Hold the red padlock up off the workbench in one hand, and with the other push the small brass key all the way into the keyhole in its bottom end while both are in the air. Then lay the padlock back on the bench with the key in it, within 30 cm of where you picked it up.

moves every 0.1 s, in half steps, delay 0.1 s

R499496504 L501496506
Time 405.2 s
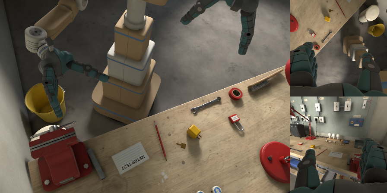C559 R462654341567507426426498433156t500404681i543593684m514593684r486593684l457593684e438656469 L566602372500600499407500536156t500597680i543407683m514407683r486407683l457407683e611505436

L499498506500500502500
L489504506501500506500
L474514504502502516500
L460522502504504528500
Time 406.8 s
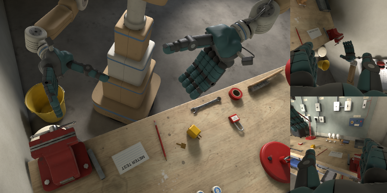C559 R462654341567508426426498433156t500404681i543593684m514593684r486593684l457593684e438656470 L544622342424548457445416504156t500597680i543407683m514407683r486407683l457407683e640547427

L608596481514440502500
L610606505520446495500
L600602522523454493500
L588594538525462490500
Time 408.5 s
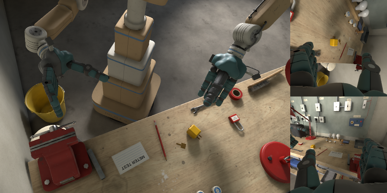C559 R462654341567507426426498432156t500406681i543591684m514591684r486591684l457591684e438656469 L584665347466569436455428447156t500594681i543410684m514410684r486410684l457410684e652578445

R499498508500498498500t500510499i500489499m500489499r500489499l500489499 L508496503500494502500t500490500i500511500m500511500r500511500l500511500
R499498508500496498500t500509499i500489500m500489500r500489500l500489500 L510496503502494502500t500490499i500511500m500511500r500511500l500511500
R499496510497496496500t500510499i500489500m500489500r500489500l500489500 L514496500502492500500t500490500i500511500m500511500r500511500l500511500
R499496510497494496500t500510499i500488500m500488500r500488500l500488500 L516496498502490500500t500490500i500511500m500511500r500511500l500511500
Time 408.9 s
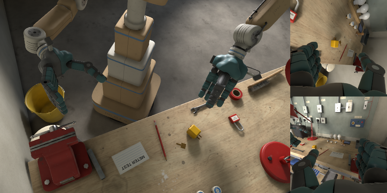C559 R462654342569505428428498431132t500418681i543576684m514576684r486576684l457576684e437656469 L586666346468569436458428444132t500582681i543424684m514424684r486424684l457424684e652578445

R500498512497494496500t500511500i500489500m500489500r500489500l500489500 L518498498504488501500t500490500i500511500m500511500r500511500l500511500
R500496514497492496500t500511500i500489500m500489500r500489500l500489500 L522500497504486501500t500490500i500511500m500511500r500511500l500511500
R500498516499492494500t500511500i500489500m500489500r500489500l500489500 L523500495504486501500t500490500i500511500m500511500r500511500l500511500
R501498518497492494500t500511500i500489500m500489500r500489500l500489500 L525500494504484501500t500490500i500511500m500511500r500511500l500511500
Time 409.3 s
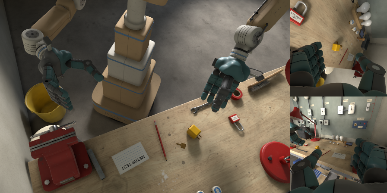C559 R462654344573502432432500427108t500429681i543563684m514563684r486563684l457563684e436656469 L590667344473571435464430438109t500572681i543437684m514437684r486437684l457437684e652580445

R499498518497490492500t500511500i500489500m500489500r500489500l500489500 L527502494504482501500t500490500i500511500m500511500r500511500l500511500
R499496520497490492500t500511500i500488500m500488500r500488500l500488500 L529502494506482501500t500490500i500511500m500511500r500511500l500511500
R499494520495490493500t500511500i500488500m500488500r500488500l500488500 L529502494506480501500t500490500i500511500m500511500r500511500l500511500
R499496522495488491500t500511500i500488500m500488500r500488500l500488500 L529502494506480501500t500490500i500512500m500512500r500512500l500512500
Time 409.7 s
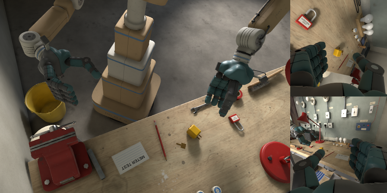C559 R463654348577497437437501423084t500440681i543550684m514550684r486550684l457550684e434655469 L596669341481574435474432431087t500562681i543449684m514449684r486449684l457449684e652582445

R497494523495488491500t500511500i500488500m500488500r500488500l500488500 L530502496506480501500t500490500i500512500m500512500r500512500l500512500
R497492523495488491500t500512500i500495500m500495500r500495500l500495500 L528500496506482501500t500489500i500505500m500505500r500505500l500505500
R497492525494488489500t500512500i500495500m500495500r500495500l500495500 L528500496506482501500t500489499i500506499m500506499r500506499l500506499
R497494525494488489500t500501500i500499500m500499500r500499500l500499500 L530502496506480501500t500489499
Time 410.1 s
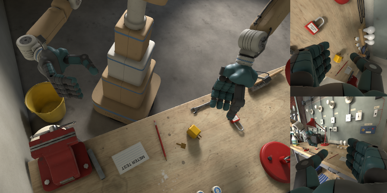C559 R463653352582488444444503417062t500451681i543539684m514539684r486539684l457539684e431654469 L603671340489577437485436425066t500552681i543460684m514460684r486460684l457460684e652584445

R495494525495488491500t500506499i500494499m500494499r500494499l500494499 L528502498508480499500t500500499i500502500m500502500r500502500l500502500
R495492525495490491500t500503500i500498500m500498500r500498500l500498500 L526500500508482499500t500494499i500505500m500505500r500505500l500505500
R495494525494490489500t500505500 L528500500508482499500t500498500i500501500m500501500r500501500l500501500
R497494525492490489500t500502500 L531502502508482499500t500495500
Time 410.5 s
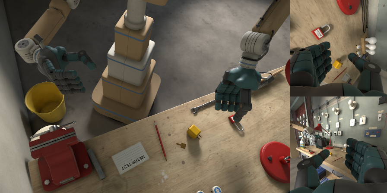C559 R462652357585480452451503413054t500456680i543536684m514536684r486536684l457536684e429653468 L609672338498580440497440420056t500546680i543464683m514464684r486464683l457464683e651587444

R497492523492490489500t500510498i500496499m500496499r500496499l500496499 L529504504508482499500t500495500
R497492523494490489500t500502500i500500499m500500499r500500499l500500499 L529504506508480501500t500495500
R495494523495490491500t500502500i500501500m500501500r500501500l500501500 L529506508508480501500t500491498i500504499m500504499r500504499l500504499
R495494521493492491500 L528508510508482501500t500498500i500500501m500500501r500500501l500500501
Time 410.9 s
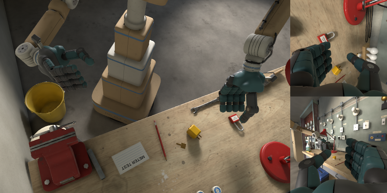C559 R462651362586470459458503409047t500461680i543535683m514535683r486535683l457535683e429652466 L616674339506584446509446416052t500541680i543464683m514464683r486464683l457464683e651589443

R495494521493492491500 L528510512508484499500t500495499i500502500m500502500r500502500l500502500
R497494519495492491500 L528510512508484499500t500501501i500498501m500498501r500498501l500498501
R496492517495494493500 L528512514508484501500i500499500m500499500r500499500l500499500
R496494515495496495500 L526512514506484501500
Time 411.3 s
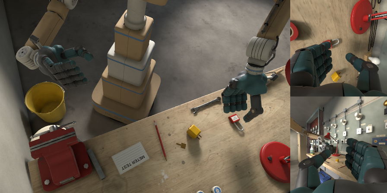C559 R461651366586463465463502407050t500460680i543536684m514536684r486536684l457536684e428651464 L622678341512587453520451415048t500538680i543465684m514465684r486465684l457465684e650592442

R498494514497496494500 L522510515506486501500
R498494514497496494500 L520510515506488501500
R498494512497496494500 L518510514504490501500
R497496510497496496500 L516508512504490499500
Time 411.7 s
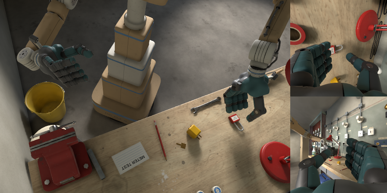C559 R460650368585458469466501406050t500460680i543536684m514536684r486536684l457536684e428651464 L627681343515590458529456415050t500539680i543464684m514464684r486464684l457464684e650594443

R499496508498498498500 L514506510504492499500
R499496506498498498500 L509504509502494500500
R499496506 L507502509502496500500
L505500507502496500500
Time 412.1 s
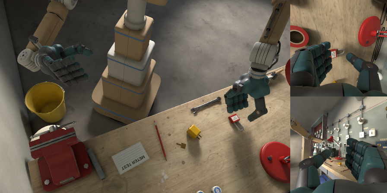C559 R460650369585456471467500405050t500460680i543536684m514536684r486536684l457536684e428650463 L630684345517591461534458416050t500539680i543464684m514464684r486464684l457464684e649596443

R499496504 L503498506
L503498506
hold
hold
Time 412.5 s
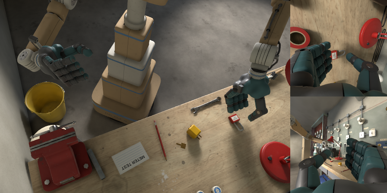C559 R460650369585456471468500405050t500460680i543536684m514536684r486536684l457536684e428650463 L631684345518591462535459416050t500539680i543464684m514464684r486464684l457464684e649597444

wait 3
R499494506 L499492504
L497490506
R497494506
hold
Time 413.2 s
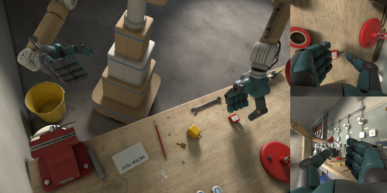C559 R460649370585456471468500405050t500460680i543536684m514536684r486536684l457536684e428651463 L631684346518591462535459416050t500539680i543464684m514464684r486464684l457464684e649596444

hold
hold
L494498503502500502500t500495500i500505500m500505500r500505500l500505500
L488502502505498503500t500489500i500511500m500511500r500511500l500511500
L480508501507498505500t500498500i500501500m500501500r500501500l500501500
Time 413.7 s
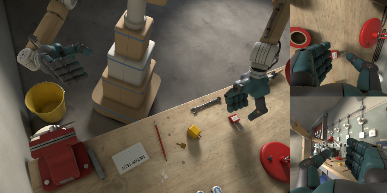C559 R460649370585456471468500405050t500460680i543536684m514536684r486536684l457536684e428651463 L630684346517591463535459416049t500539680i543464684m514464684r486464684l457464684e649596443

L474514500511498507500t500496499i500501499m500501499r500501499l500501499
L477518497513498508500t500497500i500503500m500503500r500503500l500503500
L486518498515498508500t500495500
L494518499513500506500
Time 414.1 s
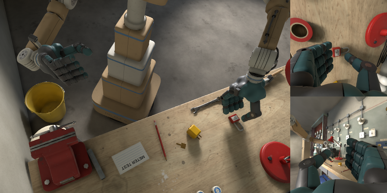C559 R460649370585456471467500405050t500460680i543536684m514536684r486536684l457536684e428651463 L626688345513595471539468413039t500534680i543469683m514469683r486469683l457469683e646606441

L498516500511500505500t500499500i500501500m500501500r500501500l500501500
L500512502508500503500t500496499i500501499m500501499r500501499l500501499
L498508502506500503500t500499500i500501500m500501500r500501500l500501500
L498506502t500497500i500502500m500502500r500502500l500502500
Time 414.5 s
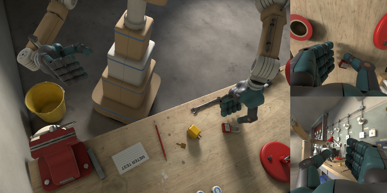C559 R460649370585456471467500405050t500460680i543536684m514536684r486536684l457536684e428651464 L625692345509598480540478411031t500530680i543473683m514473683r486473683l457473683e642613437

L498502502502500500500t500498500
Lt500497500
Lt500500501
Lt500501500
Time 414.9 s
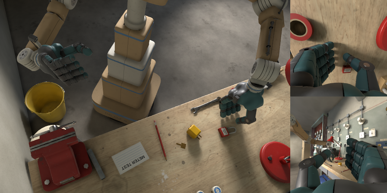C559 R460649370585456471468500405050t500460680i543536684m514536684r486536684l457536684e428651463 L625694344508598482540480410027t500527680i543475683m514475683r486475683l457475683e640615436

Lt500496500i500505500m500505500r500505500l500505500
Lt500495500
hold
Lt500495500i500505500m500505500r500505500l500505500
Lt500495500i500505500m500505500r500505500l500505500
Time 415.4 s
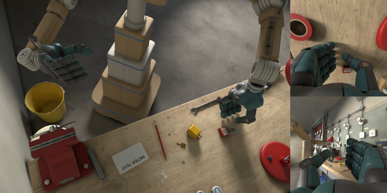C559 R460649370585456471468500405050t500460680i543536684m514536684r486536684l457536684e428651463 L625694344508598482540480410020t500525680i543479683m514479683r486479683l457479683e640615436

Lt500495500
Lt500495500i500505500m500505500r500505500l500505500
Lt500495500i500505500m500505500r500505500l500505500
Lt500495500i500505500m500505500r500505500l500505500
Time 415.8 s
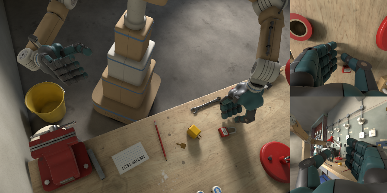C559 R460649370585456471468500405050t500460680i543536684m514536684r486536684l457536684e428651463 L625694344508598482540480410010t500520680i543484683m514484683r486484683l457484683e640615436

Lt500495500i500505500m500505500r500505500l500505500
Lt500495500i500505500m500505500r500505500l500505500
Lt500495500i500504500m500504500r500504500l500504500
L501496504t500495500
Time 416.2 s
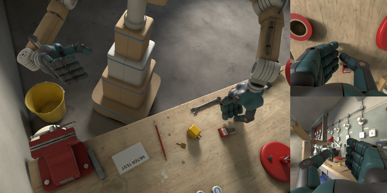C559 R460649370585456471468500405050t500460680i543536684m514536684r486536684l457536684e428651463 L625694344508598482540480410000t500515680i543490683m514490683r486490683l457490683e640615436

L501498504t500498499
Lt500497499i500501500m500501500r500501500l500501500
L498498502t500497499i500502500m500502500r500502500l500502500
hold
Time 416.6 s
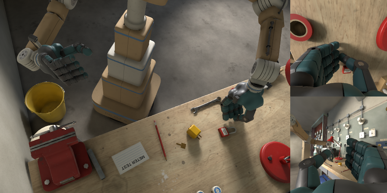C559 R460649370585456471468500405050t500460680i543536684m514536684r486536684l457536684e428651463 L625694345508598482540480411000t500512680i543492683m514492683r486492683l457492683e640615436

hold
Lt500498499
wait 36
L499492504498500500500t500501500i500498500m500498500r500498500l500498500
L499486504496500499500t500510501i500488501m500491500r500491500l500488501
